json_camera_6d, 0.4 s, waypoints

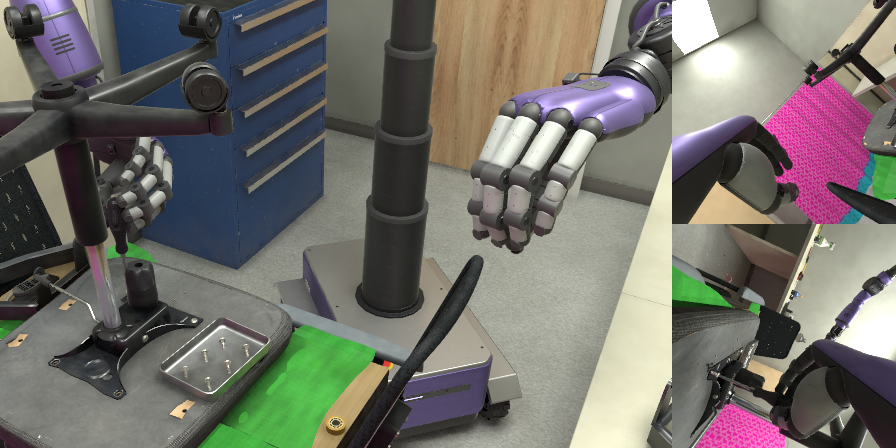R -395 -10 1346, -7 69 -72, 99 -2 -11, 26, tips 25 55 217, 36 106 219, 7 109 219, -22 104 212, -48 107 191. L 214 5 934, -36 93 6, 72 24 65, 30, tips 26 -54 218, 37 -110 219, 7 -110 219, -22 -111 213, -48 -115 191. Camera 1605, 2 -86 -52
{"right": {"position": [-0.395, -0.010, 1.346], "rotation": [0.090, 0.721, 0.687, 0.993, -0.016, -0.113], "gripper": 0.026, "thumb": [0.025, 0.055, 0.217], "index": [0.036, 0.106, 0.219], "middle": [0.007, 0.109, 0.219], "ring": [-0.022, 0.104, 0.212], "little": [-0.048, 0.107, 0.191]}, "left": {"position": [0.214, 0.005, 0.934], "rotation": [-0.588, -0.276, 0.760, 0.722, 0.244, 0.647], "gripper": 0.030, "thumb": [0.026, -0.054, 0.218], "index": [0.037, -0.110, 0.219], "middle": [0.007, -0.110, 0.219], "ring": [-0.022, -0.111, 0.213], "little": [-0.048, -0.115, 0.191]}}

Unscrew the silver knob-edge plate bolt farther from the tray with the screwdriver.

{"right": {"position": [-0.400, -0.007, 1.345], "rotation": [0.015, 0.705, 0.709, 0.978, -0.158, 0.137], "gripper": 0.012, "thumb": [0.030, 0.083, 0.208], "index": [0.036, 0.086, 0.212], "middle": [0.007, 0.105, 0.217], "ring": [-0.021, 0.100, 0.211], "little": [-0.048, 0.107, 0.191]}, "left": {"position": [0.214, 0.005, 0.933], "rotation": [-0.588, -0.277, 0.760, 0.722, 0.243, 0.647], "gripper": 0.030, "thumb": [0.026, -0.054, 0.218], "index": [0.036, -0.110, 0.220], "middle": [0.007, -0.110, 0.219], "ring": [-0.022, -0.111, 0.213], "little": [-0.048, -0.115, 0.191]}}
